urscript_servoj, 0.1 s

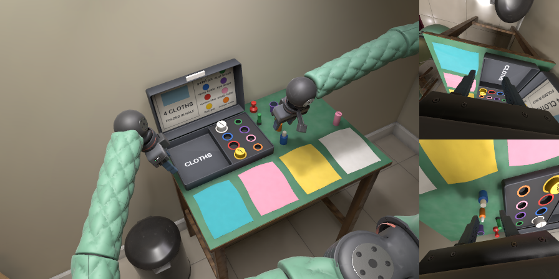R joints 103 18 -97 116 79 -82 92, 642 134 107, 34 4 -94, -12 99 0, 46. L joints 103 91 -92 114 112 -90 -58, 579 552 156, 4 -34 -94, 99 12 0, 59. Torso joints 465. Camera -104 559 959, 66 -14 -73, -30 -95 -9
servoj([1.8026, 0.3156, -1.6952, 2.0255, 1.3847, -1.4301, 1.6135]) # right
rq_move(149) # right
servoj([1.8051, 1.5829, -1.5973, 1.9927, 1.9475, -1.5707, -1.0048]) # left
rq_move(118) # left
set_torso([0.465])

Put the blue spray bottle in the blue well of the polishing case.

servoj([1.7901, 0.3338, -1.7136, 2.0401, 1.3630, -1.4164, 1.6126]) # right
rq_move(156) # right
servoj([1.8041, 1.5834, -1.5984, 1.9919, 1.9470, -1.5697, -1.0064]) # left
